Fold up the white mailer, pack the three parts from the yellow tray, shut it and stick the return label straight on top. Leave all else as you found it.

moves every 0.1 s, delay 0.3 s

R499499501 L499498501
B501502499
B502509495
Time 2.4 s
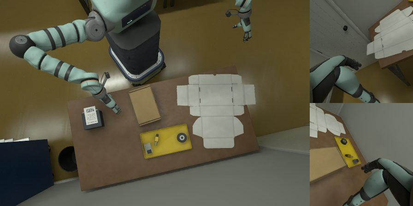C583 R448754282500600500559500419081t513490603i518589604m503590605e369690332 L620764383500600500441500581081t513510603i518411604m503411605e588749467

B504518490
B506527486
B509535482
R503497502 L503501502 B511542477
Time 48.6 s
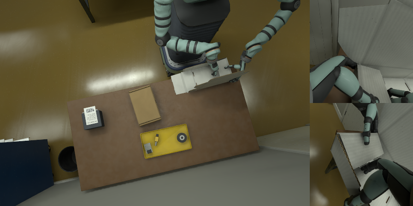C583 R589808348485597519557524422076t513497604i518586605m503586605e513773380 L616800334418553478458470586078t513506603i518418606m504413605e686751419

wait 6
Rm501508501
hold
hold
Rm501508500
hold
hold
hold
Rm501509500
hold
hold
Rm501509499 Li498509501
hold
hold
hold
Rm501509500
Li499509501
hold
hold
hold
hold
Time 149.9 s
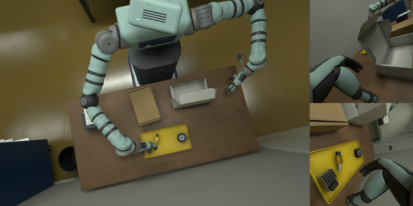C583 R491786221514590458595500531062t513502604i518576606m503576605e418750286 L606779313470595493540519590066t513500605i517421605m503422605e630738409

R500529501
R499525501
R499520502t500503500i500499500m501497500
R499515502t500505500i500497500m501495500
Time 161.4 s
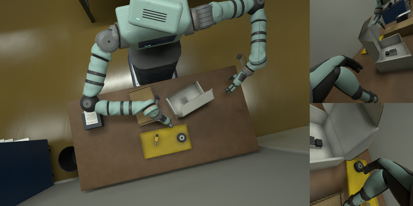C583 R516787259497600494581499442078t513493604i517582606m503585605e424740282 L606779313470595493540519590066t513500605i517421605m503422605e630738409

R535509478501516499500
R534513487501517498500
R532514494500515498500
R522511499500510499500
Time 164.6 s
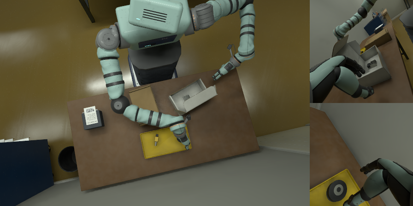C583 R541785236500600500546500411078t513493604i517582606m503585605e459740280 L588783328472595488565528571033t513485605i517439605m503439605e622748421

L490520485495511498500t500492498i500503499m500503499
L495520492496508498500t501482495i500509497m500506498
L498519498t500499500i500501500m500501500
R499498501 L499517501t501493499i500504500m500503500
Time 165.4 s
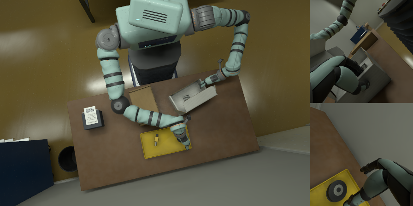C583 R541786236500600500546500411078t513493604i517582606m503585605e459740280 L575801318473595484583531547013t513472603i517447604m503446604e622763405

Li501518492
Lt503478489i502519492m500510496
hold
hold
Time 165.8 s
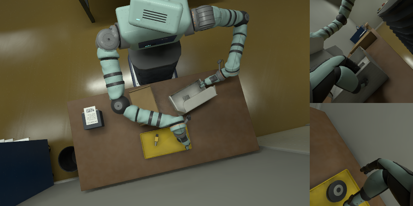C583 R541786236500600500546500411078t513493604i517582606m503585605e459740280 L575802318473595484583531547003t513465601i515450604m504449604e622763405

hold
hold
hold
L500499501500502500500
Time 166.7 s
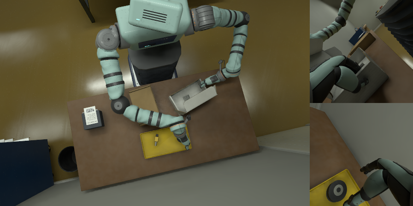C583 R541786236500600500546500411078t513493604i517582606m503585605e459740280 L576802318472595486585531543002t514465602i518450604m503450604e622763403

L505499500500510499500
L504499500500510500500i499520490
L503500500500508500500
L502499500500507500500
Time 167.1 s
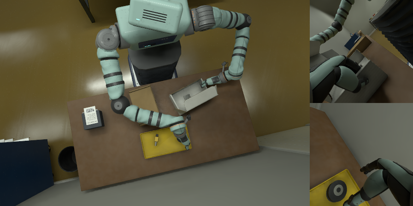C583 R541785236500600500546500411078t513493604i517582606m503585605e459740280 L578802318471595489590531532002t515465602i518450605m503451604e624762400

L502499500500506500500
L501500500500505500500
L500500501500503500500
hold
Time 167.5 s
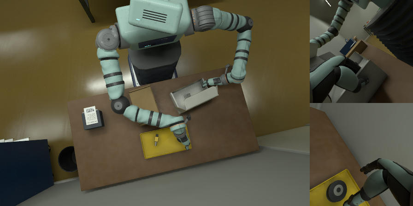C583 R541786236500600500546500411078t513493604i517582606m503585605e459740280 L579802318470595493593531521002t516465602i517450605m503452604e625761395

hold
L499499501500504499500t500474485i499524487m500509496
L499499500500507499500t500473484i499525487
L499500500500507500500t501471482i499527485m501511495
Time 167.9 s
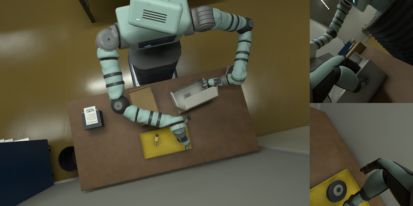C583 R541786236500600500546500411078t513493604i517582606m503585605e459740280 L580802318469595494593531518002t516465602i517450605m503452604e626761393

L499499500500507500500
L499499500500507500500t500471483
L499500500500507500500
L499500500500507500500
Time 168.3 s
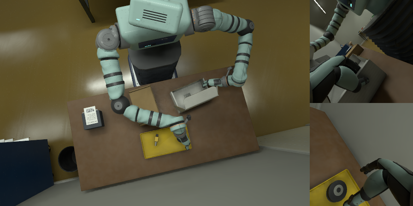C583 R541786236500600500546500411078t513493604i517582606m503585605e459740280 L580802318469595497595531509001t516465602i517450605m503453604e626761390

L499500500500507500500
L499500500500506499500
L499500500500504500500
L499500500499502500500t497472482i499528484m500508496
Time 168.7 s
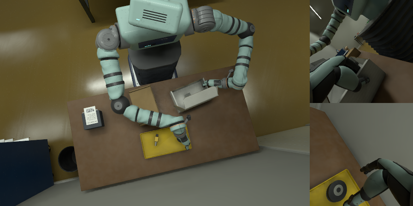C583 R541786236500600500546500411078t513493604i517582606m503585605e459740280 L580802317469595500595531499001t517465602i517449605m504453603e627760386

L499500501
hold
hold
L501500498500499500500t496472483
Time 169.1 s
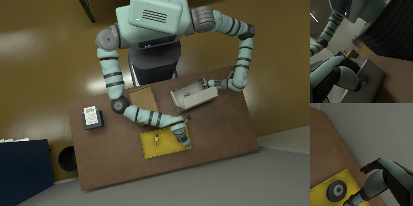C583 R541786236500600500546500411078t513493604i517582606m503585605e459740280 L580802317469595501595531494000t518465602i517449605m505454603e627760383

L502500495
L503500493500498500500
L503500493500497500500
L503500493t495472483
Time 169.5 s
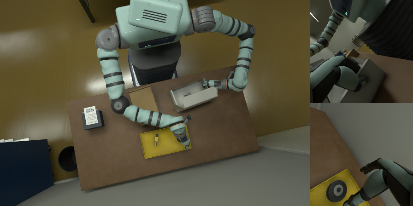C583 R541785236500600500546500411078t513493604i517582606m503585605e459740280 L580802316469595501595531495001t518465602i517449605m505453604e627760383

L503500493500498500500
L503500493500497500500
L502500494
L501500497m499511495
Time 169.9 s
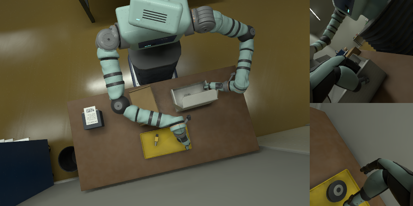C583 R541786236500600500546500411078t513493604i517582606m503585605e459740280 L582802313469595500595531498001t516465602i518449605m505452604e627761381

hold
hold
L498500500500497500500t498479489i499522490m501509496
L498499500500494500500t499492497i500508498m501503499
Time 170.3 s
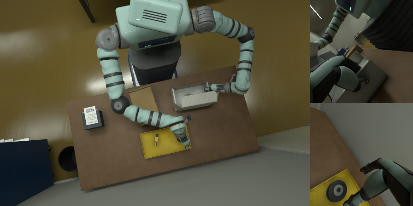C583 R541786236500600500546500411078t513493604i517582606m503585605e459740280 L583802311469595499595531500001t514465602i518450605m504451605e627761380

L498499501500494500500t501500500i500499500m501500500
L498499502500494500500t501501500i501498500m500499500
L498498502500494500500t500501499i500498499m500498499
R499499501 L498495503500494500500t500502499i500498499m500498499
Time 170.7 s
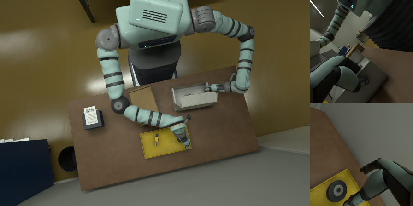C583 R541786236500600500546500411078t513493604i517582606m503585605e459740280 L583802311469595498595531505003t514466602i517449605m503451605e627761381

R500503502 L498485504500495500500t500507500i500494500m500495499
R500509503 L498474505500496500500t499508501
R501517504 L500470506500495500500t499513502i500491501m500491501
R503521504 L502471507501493500500t499515502i500488501m500488501
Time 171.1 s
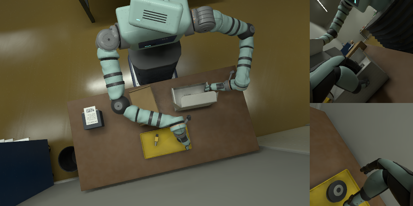C583 R542786236500600500546500411078t513493604i517582606m503585605e459740280 L583801311469595495594531513009t514469602i518447604m503448605e627761385

R502515503 L507477509503489501500t499513501i500490500m500489500
R500507502 L513483510505485501500i500495500m500493500
L517487511505483501500
R499499501 L519489510505483502500
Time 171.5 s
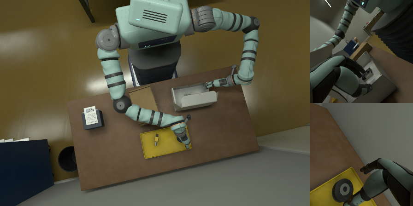C583 R543794237500600500547500411078t513493604i517582606m503585605e461743281 L584789314470595493592531523033t513482604i518435606m503437605e630753390

R499498501 L520491507505483502500t500507500i500495500m500494500
L520492503505483501500t500512500i500489500m500489500
L520493501505483501500
L520494499505483501500t500507500
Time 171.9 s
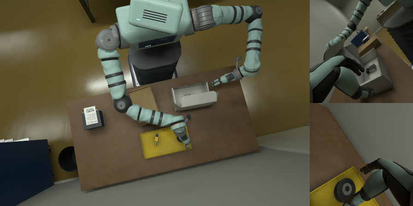C583 R543795237500600500546500411078t513493604i517582606m503585605e461745281 L592783318469595493582530548043t513488604i518432605m503433605e630746401

L521495496505483501500
L520495494504484500500m500499500
L513496496503489500500
L506498498502494500500
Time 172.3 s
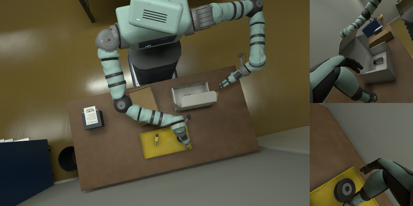C583 R543795237500600500546500411078t513493604i517582606m503585605e461745281 L602781317469595493566527570064t513499604i518422605m503422605e629742408

hold
L499498501
hold
hold
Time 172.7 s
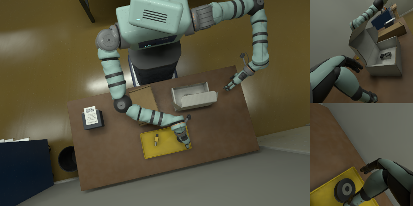C583 R543795237500600500546500411078t513493604i517582606m503585605e461745281 L607780315470595492555524580066t513500604i518422605m503422605e630739409

hold
hold
L498498500
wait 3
R499513501
R499527501t500504500m500498500
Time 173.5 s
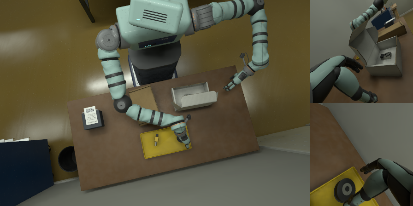C583 R543795237500600500546500411078t513493604i517582606m503585605e461745281 L607780315470595492555524580066t513500604i518422605m503422605e630739409

R499527501t500506500i500501499m500496500
R499521501m500496500
R499514501t500505500m500495500
R499510501t500505500m500495500
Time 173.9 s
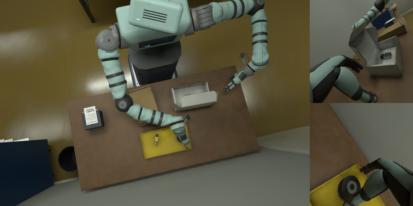C583 R543804237500600500546500411074t513496605i517581607m503584605e462749283 L607780315470595492555524580066t513500604i518422605m503422605e630739408

R499505501t500506500i501503498m500495500
R499501501t500505500i501508498m500495500
R499499501t500505500m500495500
Rt500505500i500507498m500495500
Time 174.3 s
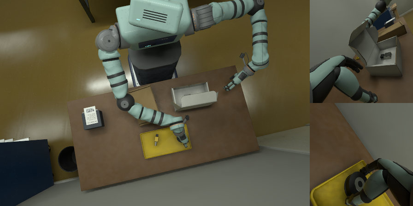C583 R543810237500600500547500411065t513501604i517579607m503579605e463752285 L607780315470595492555524580066t513500604i518422605m503422605e630739409

Rt500505500m500495500
Rt500505500i500497501m500498500
Rt501518499i500488503m500494499
Rt502530495i499480503m501490498
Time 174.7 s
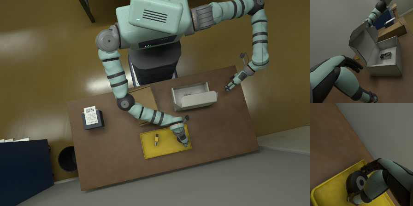C583 R543810237500600500546500411062t513506604i518587605m503574605e463752285 L607780315470595492555524580066t513500604i518422605m503422605e630739409

Rt502532493i499480502m501487498
Rt501530492i499484500m501483497
Rt501530492m501481497
hold
Re502496500
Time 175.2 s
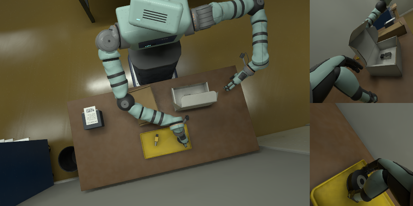C583 R543810237500600500546500411052t514511605i518575607m503576605e463752285 L607780315470595492555524580066t513500604i518422605m503422605e630739409

R499495501
R498490501
R498479501
R498469501
R492462503501498501500
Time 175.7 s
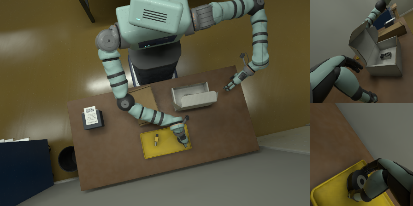C583 R543809237500600500547500411052t514511605i518575607m503576605e463750284 L607780315470595492555524580066t513500604i518422605m503422605e630739408

R484459505502496501500
R473464509502495502500t499530492i500487500
R464471513502494502500e462484492
R457481517503493502500
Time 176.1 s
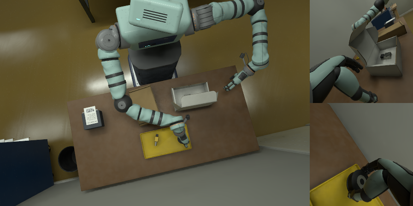C583 R542798237499600500547501412052t514511605i518575607m503575605e460746282 L607780315470595492555524580066t513500604i518422605m503422605e630739408

R454489521504493503500
R454493526503494503500
R457495531503494503500
R466497537504493503500
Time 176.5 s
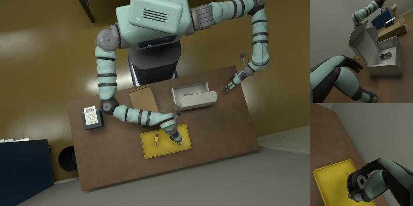C583 R527786243497600503555504417051t512511605i518575607m503576605e443740278 L607780315470595492555524580066t513500604i518422605m503422605e630738409

R475498542504493503500
R482499547504494503500
R487499550504494503500
R489499551503493503500
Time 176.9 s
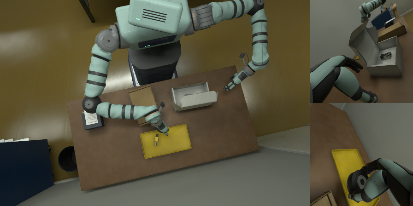C583 R510784256493600506563510423051t512511605i518575607m503576605e424737281 L607780315470595492555524580066t513500604i518422605m503422605e630739409

R490499551503493502500t502530492
R495499552504493502500
R500499551504493503500
R509499547503493503500
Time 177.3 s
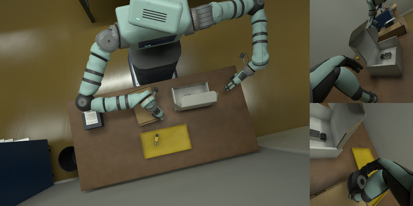C583 R503784280488599510570516431051t512511605i519575607m503576605e417735283 L607780315470595492555524580066t513500604i518422605m503422605e630739408

R518499542503494503500
R527499532502496501500
R534499523
R540498516499502498500
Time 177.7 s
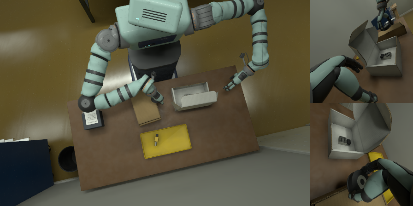C583 R504784299484598512576520438051t512511605i519575607m503576605e424735281 L607780315470595492555524580066t513500604i518422605m503422605e630739408

R545498511497504496500
R549499509497505495500
R550500507497505495500e549507509
R551500503496505495500e545508512
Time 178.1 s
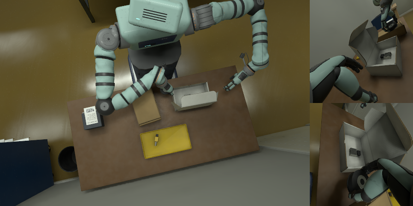C583 R519784309483598512577521440051t512511605i519575607m503576605e445735277 L607780315470595492555524580066t513500604i518422605m503422605e630738408

R551500499496505495500t503530492i498487500e542507515
R549500494496505495500e536507516
R546502490496505495500
R540506487496505495500
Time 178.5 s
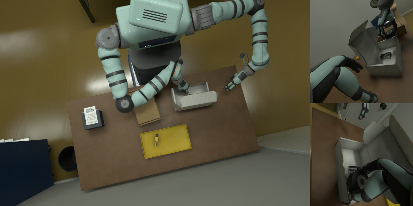C583 R542785312489599508573514433051t512511605i519575607m503576605e467736281 L607780315470595492555524580066t513500604i518422605m503422605e630739408

R532512486496505495500
R521522488497505495500
R512530490497504496500
R504534494
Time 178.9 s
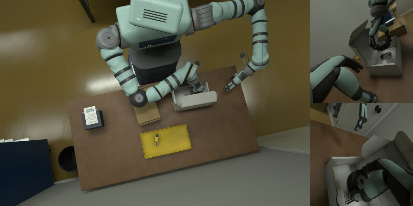C583 R563787308495600504568506427051t514511605i518575607m503576605e482739288 L607780315470595492555524580066t513500604i518422605m503422605e630738408

R500534498
R498527500
R498517501
R498509500
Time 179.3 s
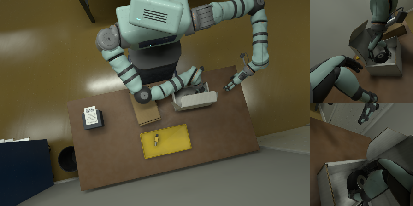C583 R570800304499600500564501424051t514511605i518575607m503576605e486747293 L607780315470595492555524580066t513500604i518422605m503422605e630738408

R499504500t500530492
hold
hold
hold
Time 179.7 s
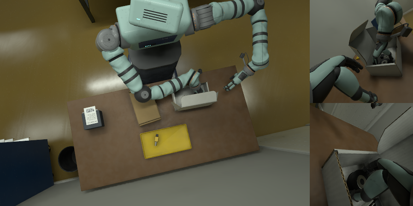C583 R570809304500600500565500424051t514511605i518575607m503575605e485752295 L607780315470595492555524580066t513500604i518422605m503422605e630739408

Rt500516497i500494500m501490499
Rt501500500i500499500m500499500
Rt500499500i500501500m500501500
Rt500499500i500502500m500502500
Rt500499500i500502500m500502500
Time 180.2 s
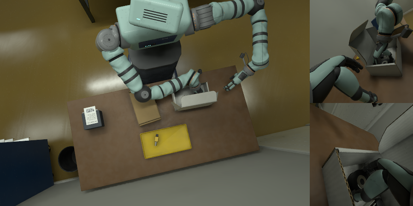C583 R570810304500600500565500424052t514511605i518575607m503576605e485753295 L607780315470595492555524580066t513500604i518422605m503422605e630739408

Rt500498500i500503500m500503500
Rt499491500i500507499m500506500
Rt499489500i500508498
Rt499492500i500507498m501502500
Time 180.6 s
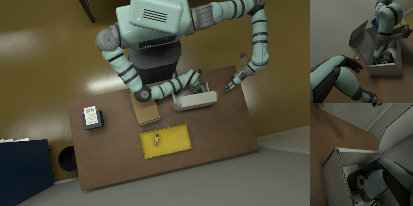C583 R570810304500600500565500424057t514508605i518578607m503578605e485753295 L607780315470595492555524580066t513500604i518422605m503422605e630739408

Ri500503499m501498500
Ri500502500
Ri500501500
R499492501t500501500i500499500
R499480501i500497500e501489495
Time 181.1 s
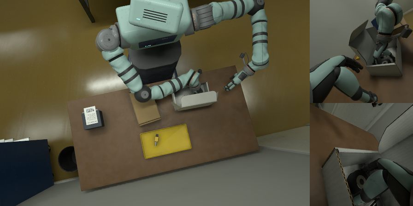C583 R570810304500600500565500424073t513498605i518584606m503582605e485752295 L607780315470595492555524580066t513500604i518422605m503422605e630739408

R498468501i500495500e501482492
R497460501501499500500i500498499e500479491
R489460505501497501500t500505500i500503499m500495500
R477463511502495503500t500510500i500499498m500489500
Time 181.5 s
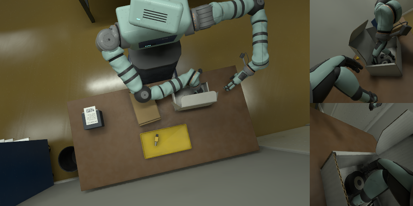C583 R570806304500600500565500424070t513498605i518582606m504581606e485750294 L607780315470595492555524580066t513500604i518422605m503422605e630739408

R465471514503494504500t500510500i500498498
R455481513503494504500t500504500m500495500
R450490509503493504500t500503500i500494499m500497500
R447494505503493504500t500503500i500501500
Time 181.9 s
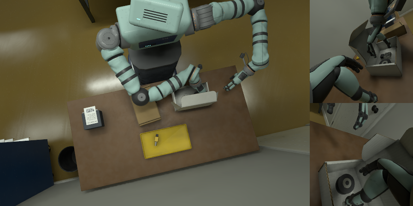C583 R565790306498600502568503427062t513503605i518578607m504576606e482742289 L607780315470595492555524580066t513500604i518422605m503422605e630739408

R446497501503494504500t500514499i500495501m500494499
R446499497504494504500t500501500i500497500m500499500
R447499494504493505500i500498500
R447499492503493505500i500500499
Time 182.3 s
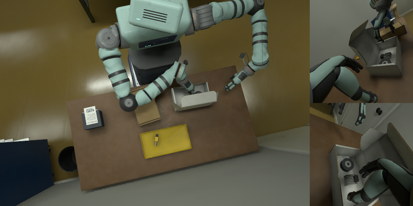C583 R544784310493600505575508434050t513509605i518573606m504570606e467738281 L607780315470595492555524580066t513500604i518422605m503422605e630739408

R449500491503493504500i500499500
R453500489502493503500
R460499482501493501500i500498500
R468500473501493500500
